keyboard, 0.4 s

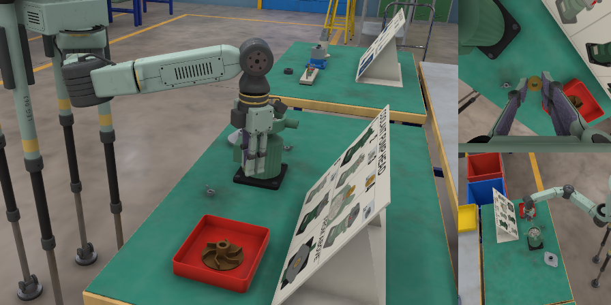R 62 465 889, 1 100 0, 48 0 -88, 25. Base. Camera 585, 1 44 90, 100 -3 0

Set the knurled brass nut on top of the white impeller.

> d5 r70 w18 q42 x8
